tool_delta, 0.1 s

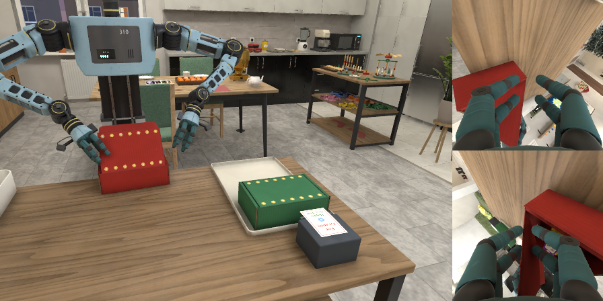R -418 450 957, 71 62 -34, -26 68 68, 12, tips 19 -14 131, 19 14 131, -19 14 131, -19 -15 131. L -160 437 1051, -26 67 -69, 41 -57 -71, 24, tips 19 20 131, 19 -20 131, -19 -21 131, -19 20 131. Base. Camera 1371, 1 40 92, 100 -2 0

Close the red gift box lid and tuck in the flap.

R500500501500500500501t500500500i500500500m500499500r500504498 L491514491510513466501t500500500i500500500m500500500r500500500 B500500500
